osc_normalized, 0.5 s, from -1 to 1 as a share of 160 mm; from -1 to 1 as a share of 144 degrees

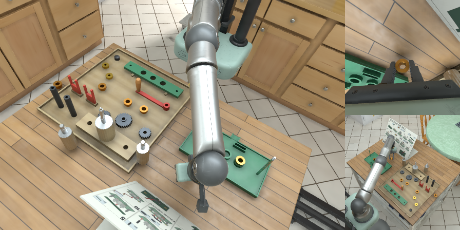R 627 285 35, -25 -22 -94, 66 -75 0, 31. Base. Camera 924 331 718, -54 -25 -81, -54 84 10

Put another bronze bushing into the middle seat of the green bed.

[0.066, -0.052, 0.059, 0.120, -0.137, -0.005, 1.00, 0.000, 0.000, 0.000]
